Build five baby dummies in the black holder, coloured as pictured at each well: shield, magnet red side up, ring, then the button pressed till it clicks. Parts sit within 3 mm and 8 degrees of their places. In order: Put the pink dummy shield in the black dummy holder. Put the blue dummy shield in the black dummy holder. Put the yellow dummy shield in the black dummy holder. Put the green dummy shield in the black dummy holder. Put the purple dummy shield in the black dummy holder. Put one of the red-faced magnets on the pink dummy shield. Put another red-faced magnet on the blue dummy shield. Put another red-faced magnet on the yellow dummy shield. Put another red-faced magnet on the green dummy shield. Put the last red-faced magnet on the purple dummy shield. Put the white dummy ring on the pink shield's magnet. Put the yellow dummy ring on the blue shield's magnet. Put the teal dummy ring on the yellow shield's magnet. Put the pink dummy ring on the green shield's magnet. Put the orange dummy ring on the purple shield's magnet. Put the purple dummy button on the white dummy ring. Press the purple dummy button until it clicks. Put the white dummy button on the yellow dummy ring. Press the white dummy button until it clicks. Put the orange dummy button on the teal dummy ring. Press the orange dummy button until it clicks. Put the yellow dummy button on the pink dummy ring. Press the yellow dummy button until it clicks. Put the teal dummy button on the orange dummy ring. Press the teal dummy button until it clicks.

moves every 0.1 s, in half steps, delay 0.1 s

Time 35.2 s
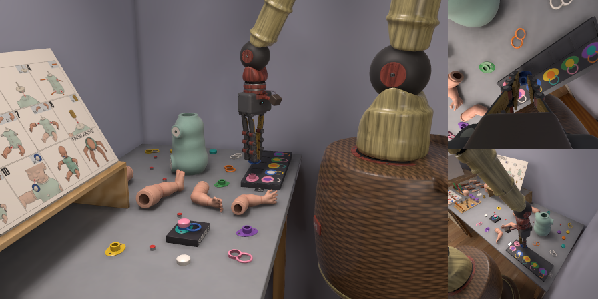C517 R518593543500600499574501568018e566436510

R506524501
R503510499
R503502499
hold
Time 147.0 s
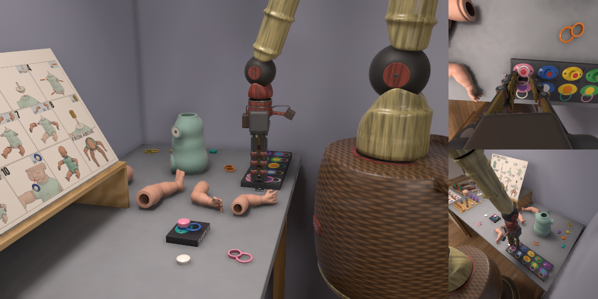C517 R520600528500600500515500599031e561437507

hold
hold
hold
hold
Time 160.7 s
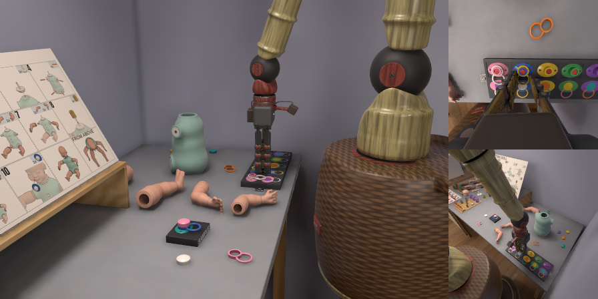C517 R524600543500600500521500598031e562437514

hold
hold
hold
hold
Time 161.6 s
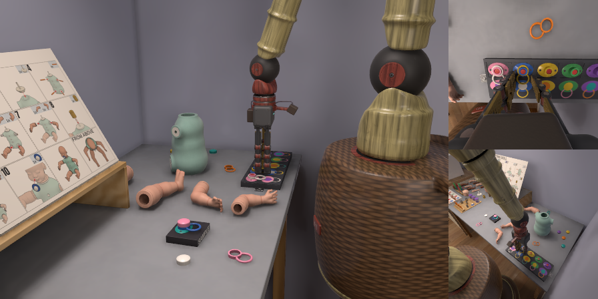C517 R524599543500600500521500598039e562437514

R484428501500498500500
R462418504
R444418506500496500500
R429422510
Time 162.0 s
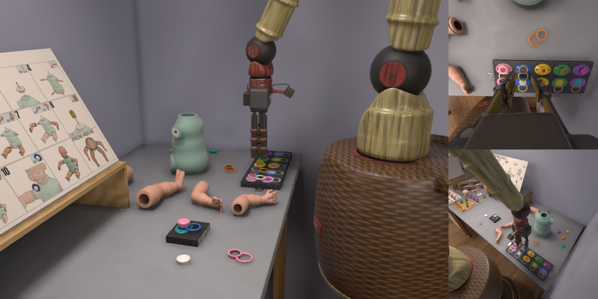C517 R520586543500600500520500598040e569431508

R421426511498496499500
R421428513498496499500
R421430511499496502500
R420432510499496502500
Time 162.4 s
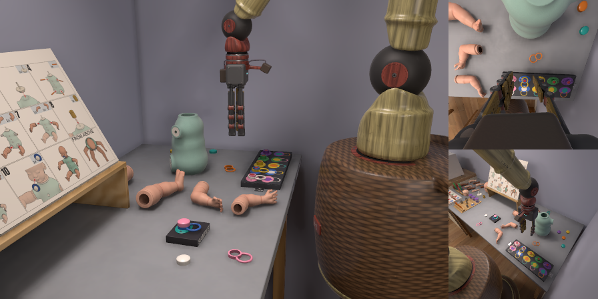C517 R504570546501600500517500599048e568429506

R417434511499494502500
R409448514
R404466514500496500500
R402482515500494500500
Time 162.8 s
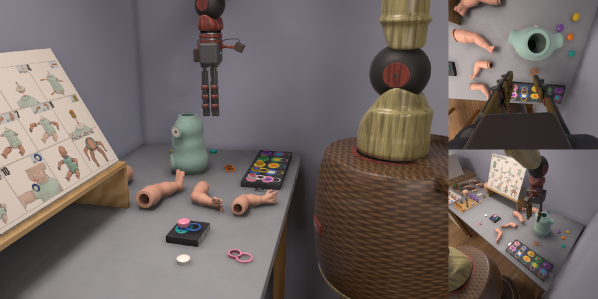C517 R485557548500600500514500599048e561429507

R400492514501494503500
R401500512501494503500
R401506512501494503500
R405524512
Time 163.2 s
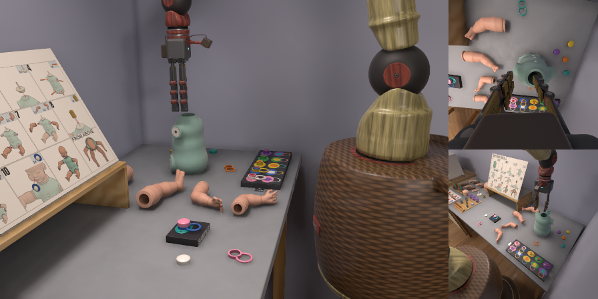C517 R463555552501600500509500600048e546436512

R412542513501496503500
R417556511501494503500
R420564510
R422566509501496503500
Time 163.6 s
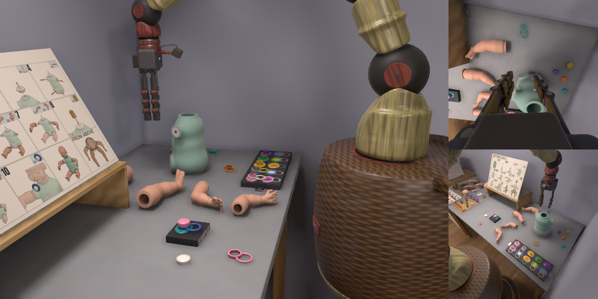C517 R445562554501600500506500600048e529448517

R424566510501496503500
R424568510501496503500
R429572510501496503500
R441572507501496503500
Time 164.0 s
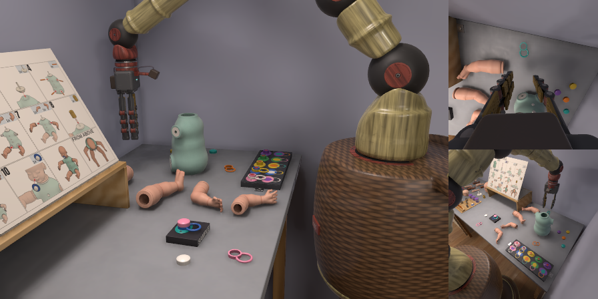C517 R427577557501600500503500600048e513464522

R458570504
R479556503
R495540502
R502522501
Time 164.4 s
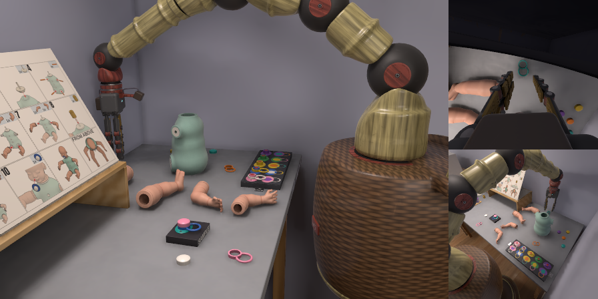C517 R415594558501600500501500600048e504480524

R503508499
hold
hold
hold
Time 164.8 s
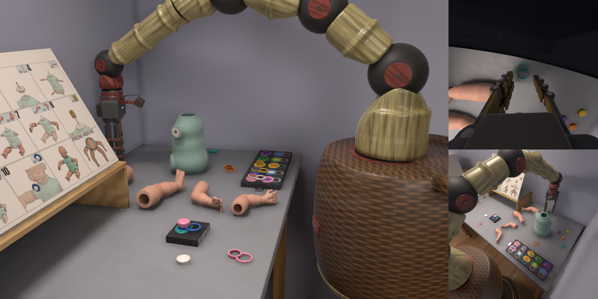C517 R415597559501600500501500600048e503481524

R501504498499496502500
R501512498499492502500
R501520498500490500500
R499524497500490500500
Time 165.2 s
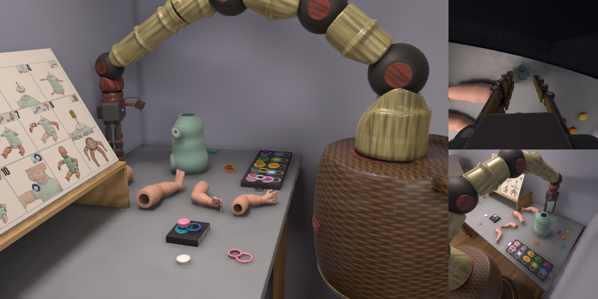C517 R414600559500600500497500600048e503482525

R502522496
R504516497502498501478
R503506499502498501500
hold
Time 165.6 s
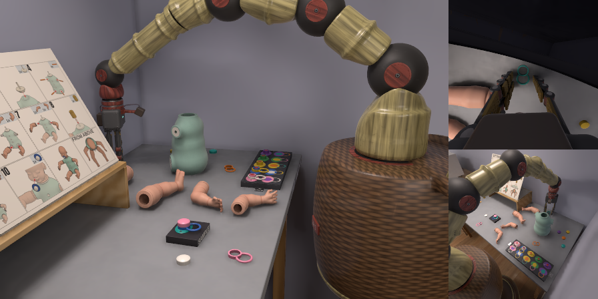C517 R414604558500600500494500600048e502485525

R503500499
hold
R502500496
hold
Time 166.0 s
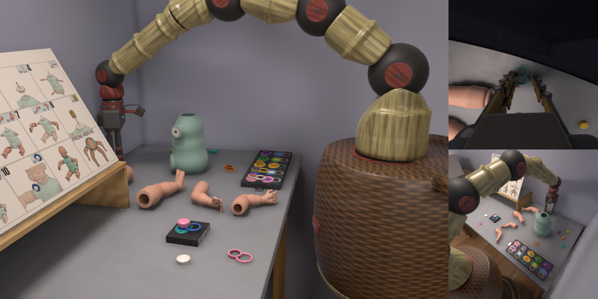C517 R414605559500600501493499600037e502486525

hold
hold
R504490497
R504476497
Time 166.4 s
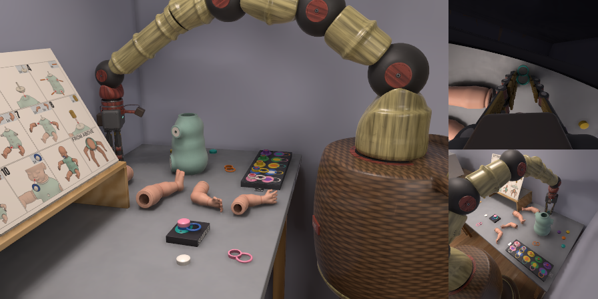C517 R414605559500600500493500600031e502486525

R504448497
R505422498
R516408499
R530410497500502500500
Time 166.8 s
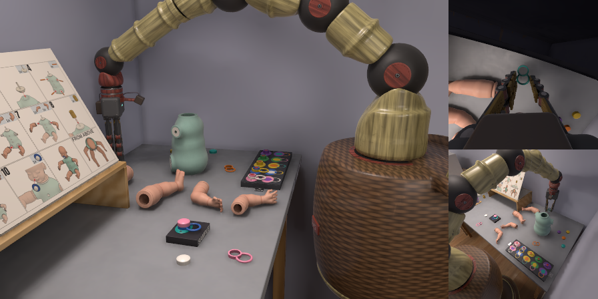C517 R414593558499600500493500600031e504480524

R550414498500504500500
R566418497499506502500
R579422498499506502500
R584426496500506500500
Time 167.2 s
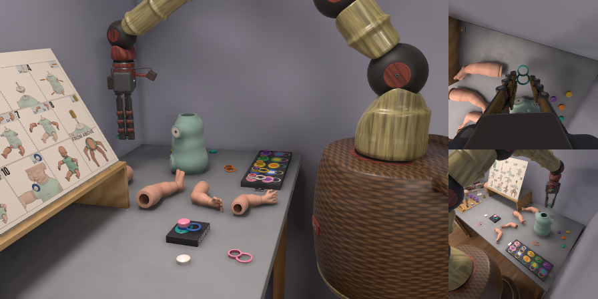C517 R426575558497600500496500600031e514463522

R584428496498504499500
R586430497498504499500
R588436498500506500500
R595446497500508500500
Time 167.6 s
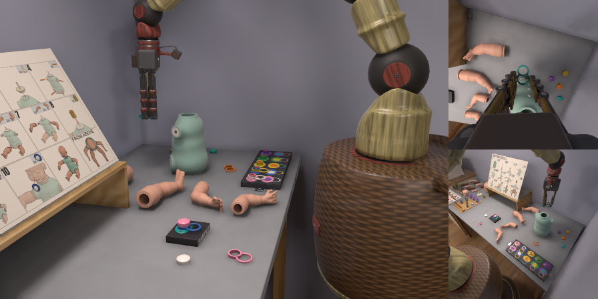C517 R444561558496600500500500600031e531447519

R601464498499508502500
R604480497499506502500
R606494496500506500500
R604498497500508500500
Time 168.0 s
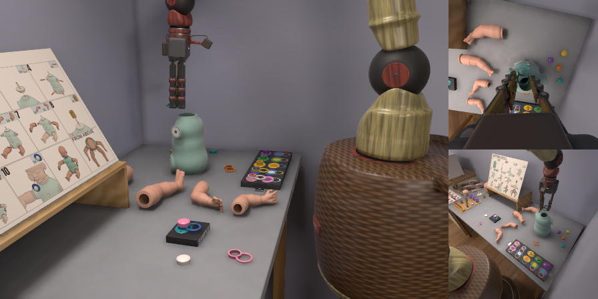C517 R465554558493600500505500600031e549435514

R606502498499508502500
R606504498501508503500
R602522496502506501500
R596540495502506501500
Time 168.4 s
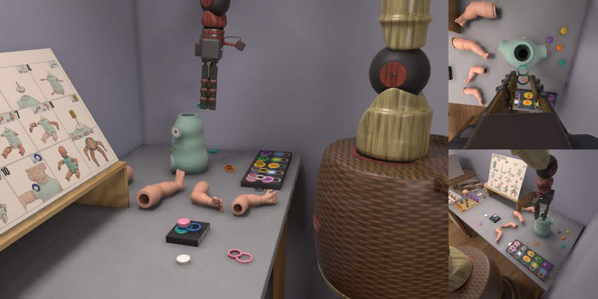C517 R485555558491600501510500599031e565429509

R589556496500506500500
R585562499500506500500
R583566498502506501500
R584566496501506503500
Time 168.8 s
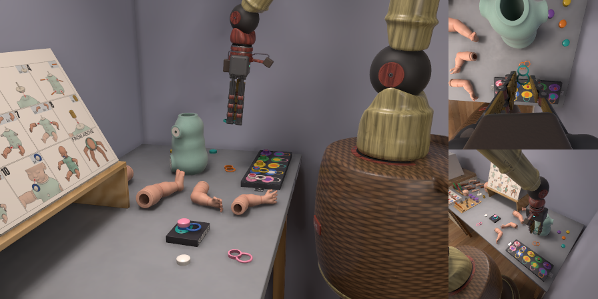C517 R507569557490600501515500599031e572428508

R584566496501506503500
R579568498
R563570498502504501500
R547570499
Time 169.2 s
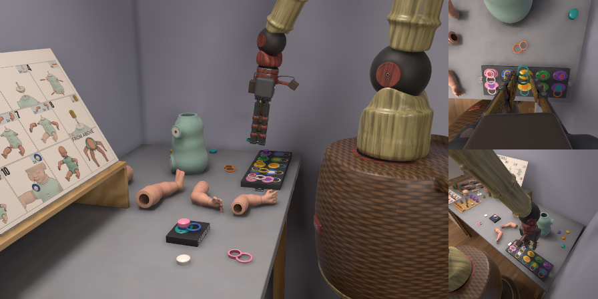C517 R522582557488599502518501598031e575431510

R528558498
R512540499
R505520498
R504510497500502500500
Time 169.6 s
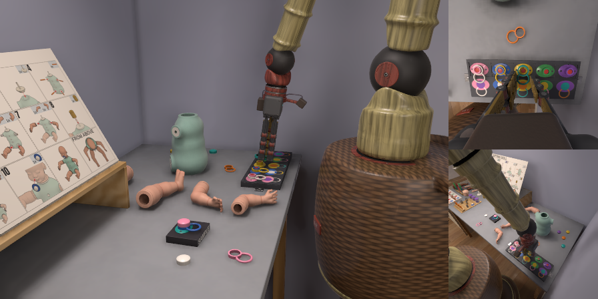C517 R528596557488599502520500598031e571436517

hold
hold
hold
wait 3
R505498498
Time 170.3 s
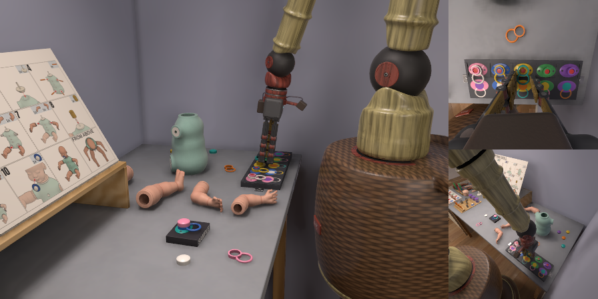C517 R529597557488599502521500598031e570437518

R505502498
R505504498
R503506499
R501504498500500496500
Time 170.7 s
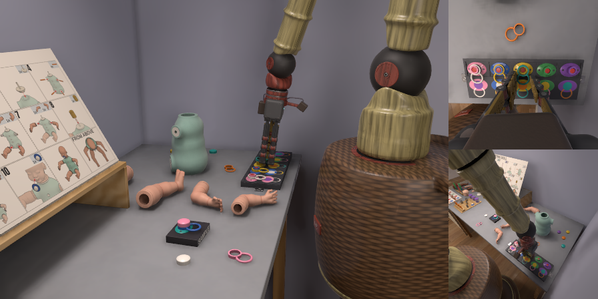C517 R529598557488599502521500598031e570437518

R499504497498500490500
R498504499496500485500
R500504500497500483500
R500500500499500488500
